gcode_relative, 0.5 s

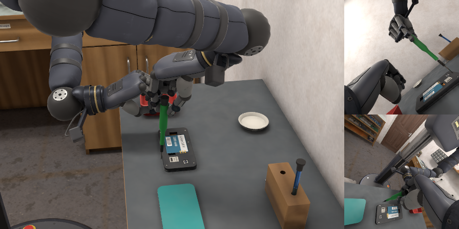R 448 -163 1030, -14 14 -98, -95 26 17, 0, tips 15 40 123, 15 64 126, 7 44 64, -10 42 57, -22 40 53. L 439 -46 961, 85 20 -49, -51 5 -86, 0, tips 21 -44 81, 17 -48 124, 6 -44 74, -10 -40 66, -23 -38 60. Base. Camera 509 -868 1489, -6 83 -56, 100 7 -1

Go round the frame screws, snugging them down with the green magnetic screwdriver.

T1 M100 (thumb) -1.1 -0.9 0.9
